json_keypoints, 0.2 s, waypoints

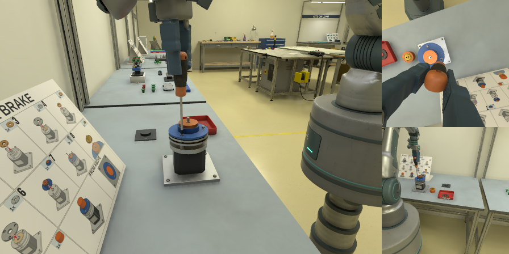R 572 298 295, -6 1 -100, 25 97 0, 31. Base. Camera 437 813 376, 18 -91 -38, -98 -19 0
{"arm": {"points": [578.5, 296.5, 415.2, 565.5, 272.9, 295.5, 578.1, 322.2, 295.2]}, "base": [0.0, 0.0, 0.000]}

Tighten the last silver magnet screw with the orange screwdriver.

{"arm": {"points": [579.0, 294.8, 418.6, 567.6, 276.5, 298.7, 577.6, 317.0, 298.9]}, "base": [-0.1, 0.0, 0.000]}
